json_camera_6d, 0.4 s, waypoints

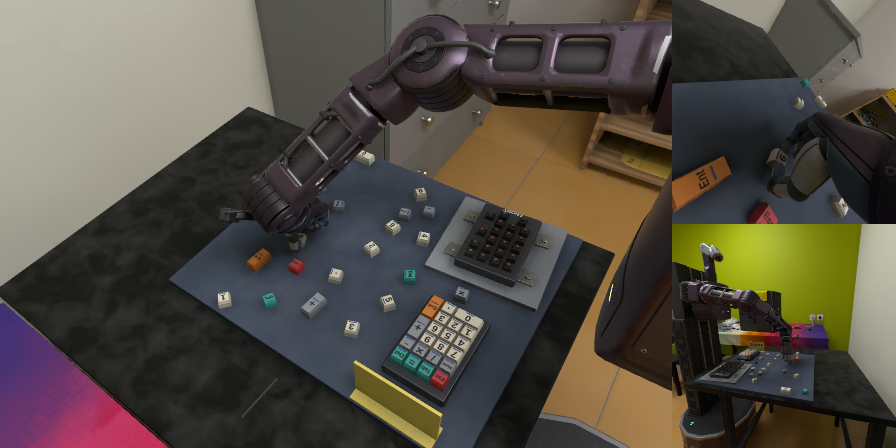R -57 24 869, 6 70 72, 27 -70 66, 8, tips 14 22 90, 16 49 92, 5 37 58, -8 34 51, -18 34 46. Base. Camera 665, -6 -69 -72
{"arm": {"position": [-0.057, 0.024, 0.869], "rotation": [-0.962, -0.148, 0.230, 0.266, -0.704, 0.659], "gripper": 0.008, "thumb": [0.014, 0.022, 0.090], "index": [0.016, 0.049, 0.092], "middle": [0.005, 0.037, 0.058], "ring": [-0.008, 0.034, 0.051], "little": [-0.018, 0.034, 0.046]}, "base": [0.000, 0.000, 0.000]}

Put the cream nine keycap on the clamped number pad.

{"arm": {"position": [-0.026, 0.015, 0.855], "rotation": [-0.979, 0.186, -0.085, -0.191, -0.678, 0.710], "gripper": 0.006, "thumb": [0.014, 0.023, 0.090], "index": [0.016, 0.047, 0.091], "middle": [0.005, 0.037, 0.058], "ring": [-0.008, 0.034, 0.051], "little": [-0.018, 0.034, 0.046]}, "base": [0.000, 0.000, 0.000]}
